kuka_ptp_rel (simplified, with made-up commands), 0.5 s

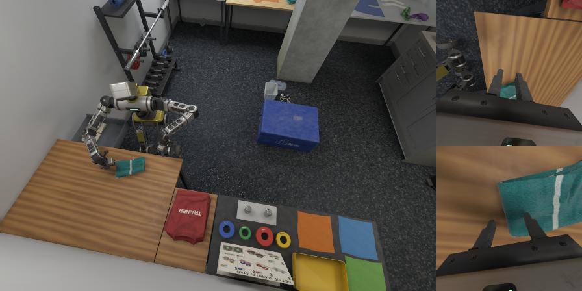R joints 62 30 -57 79 70 -98 -156, 515 -163 880, -3 13 -99, -27 95 14, 61. L joints 119 69 -112 115 -83 73 -63, 435 271 1011, 26 -16 -95, 91 -30 30, 26. Torso joints 398. Base. Camera 1093 687 2361, -49 1 -87, -3 100 2

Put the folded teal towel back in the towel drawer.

R: PTP_REL {A1 -2.02, A2 -0.26, A3 -0.62, A4 -1.64, A5 -0.92, A6 2.58, A7 -1.46}
